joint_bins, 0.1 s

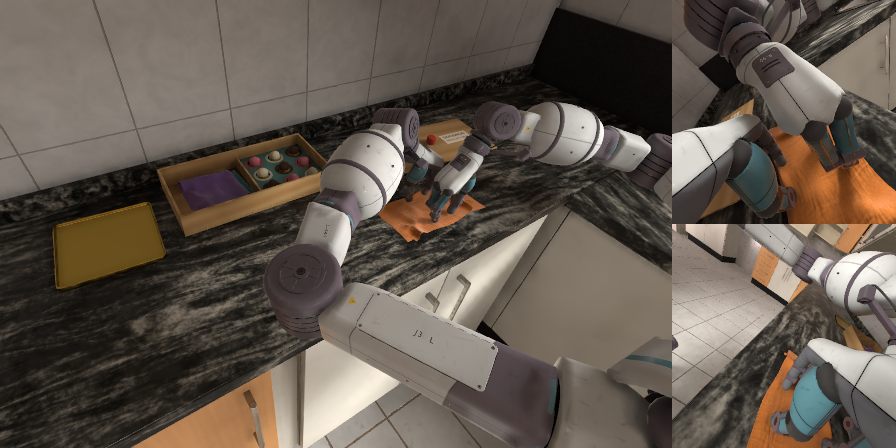R joints 117 40 -77 104 -73 69 144, 672 -4 21, 0 0 -100, -12 99 0, 22, tips 21 28 153, 22 88 154, 9 54 92. L joints 118 37 -77 93 102 -66 -30, 765 11 20, 1 0 -100, -11 99 0, 21, tips 21 -29 153, 23 -87 154, 9 -54 93. Torso joints 310. Base. Camera 181 621 662, 61 -38 -70, -46 -88 7

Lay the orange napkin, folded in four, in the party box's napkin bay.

128 128 128 128 128 128 128 2 128 133 126 129 123 126 128 128 128 128 128 128 128 128 128 128 46 128 128 128 128 128 128 128 128 128 128 128 128 128
